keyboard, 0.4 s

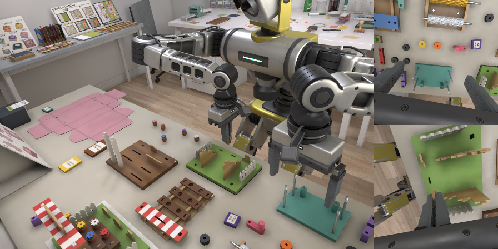R 68 526 724, 0 100 1, -69 0 -72, 3. L 177 420 401, 0 100 0, -63 0 78, 110. Base. Camera 617, -6 54 84, 99 12 0

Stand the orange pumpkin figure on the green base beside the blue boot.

R> d15 f39 x3
